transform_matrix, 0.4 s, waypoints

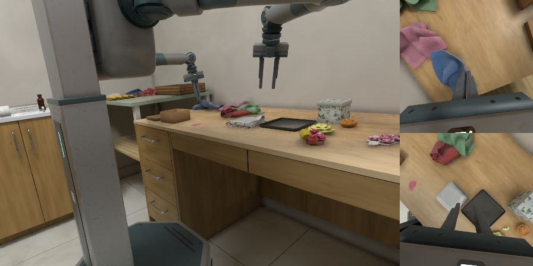R 569 -218 902, 15 24 -96, 61 -79 -10, 40. L 721 444 824, 11 -8 -99, -93 35 -13, 4. Base. Camera -282 -832 962, 60 77 -23, 77 -63 -9
right matrix: 0.782 0.606 0.148 0.569 0.567 -0.789 0.235 -0.218 0.259 -0.100 -0.961 0.902; gripper: 0.040
left matrix: -0.359 -0.927 0.113 0.721 -0.933 0.352 -0.078 0.444 0.032 -0.134 -0.991 0.824; gripper: 0.004
base: 0.000 0.000 0.000

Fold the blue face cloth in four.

right matrix: 0.735 0.644 0.213 0.565 0.574 -0.758 0.310 -0.198 0.361 -0.105 -0.927 0.911
left matrix: -0.178 -0.971 0.162 0.710 -0.980 0.159 -0.121 0.424 0.092 -0.180 -0.979 0.906
